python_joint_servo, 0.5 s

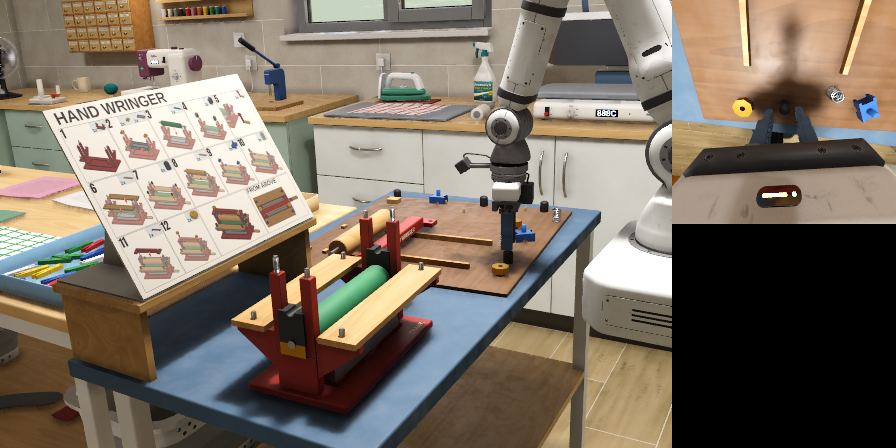R joints 0 18 145 0 16 -16, 363 -1 54, 0 0 -100, 26 -96 0, 31. Torso joints 544. Base. Camera -148 1259 528, 56 -77 -30, -82 -57 -6
arm.servo_j([0.002, 0.322, 2.532, 0.002, 0.286, -0.272])
arm.gripper.move(0.031)
torso.move(0.544)
base.move(0.000, 0.000, 0.000)

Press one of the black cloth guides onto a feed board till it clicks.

arm.servo_j([0.002, 0.399, 2.533, 0.004, 0.207, -0.281])
